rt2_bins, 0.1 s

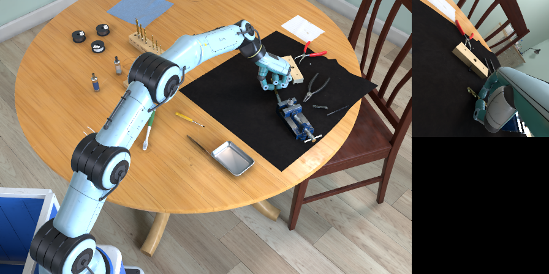R 816 677 -1, 7 -25 -97, 98 19 2, 0, tips 21 44 128, 22 67 130, 8 52 78, -11 48 70, -25 48 63. Camera 645 -587 1241, -4 64 -77, 100 5 -1

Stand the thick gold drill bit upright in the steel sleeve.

0 128 128 129 128 128 128 255 128 128 128 128 128 128 128 128 128 128 128 127 128 129 127
